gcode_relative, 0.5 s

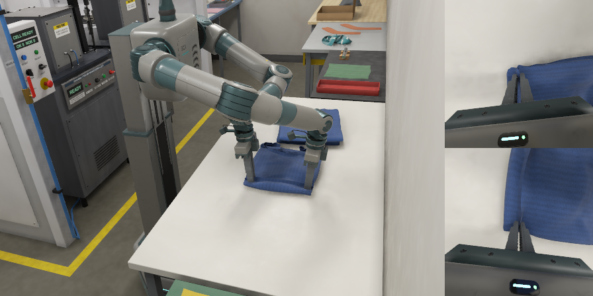R 635 -205 841, -11 0 -99, 0 100 0, 5. L 423 -208 843, 10 -1 -99, 0 100 -1, 8. Base. Camera 795 -1426 1687, -32 81 -49, 94 33 -7

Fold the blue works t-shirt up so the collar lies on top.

T1 G91 G1 X-0.5 Y3.9 Z-0.9 A0.4 B-0.2 C0.0 S0.0
T2 G91 G1 X0.3 Y2.8 Z0.0 A-0.3 B0.0 C0.0 S6.8
